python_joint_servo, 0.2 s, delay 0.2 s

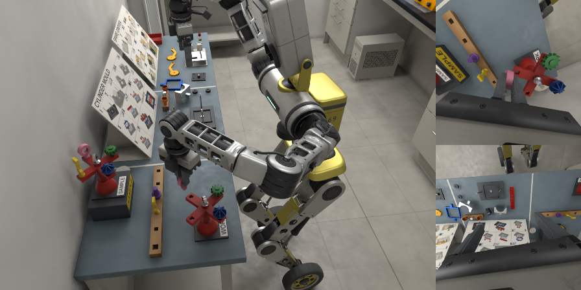R joints 161 30 -126 84 -34 105 -138, 360 -181 362, 0 0 -100, 0 100 0, 110. L joints 117 41 -100 91 -70 97 -91, 463 200 168, 0 -1 -100, -64 77 -1, 12. Torso joints 337. Base. Camera 511 887 915, -17 -72 -67, -96 26 -4
right.servo_j([2.804, 0.517, -2.205, 1.464, -0.598, 1.839, -2.411])
right.gripper.move(0.110)
left.servo_j([2.040, 0.723, -1.753, 1.592, -1.217, 1.690, -1.587])
left.gripper.move(0.012)
torso.move(0.337)
base.move(0.000, 0.000, 0.000)

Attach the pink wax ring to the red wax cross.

right.servo_j([2.805, 0.517, -2.205, 1.465, -0.599, 1.839, -2.410])
left.servo_j([2.050, 0.806, -1.756, 1.655, -1.225, 1.704, -1.690])
left.gripper.move(0.000)
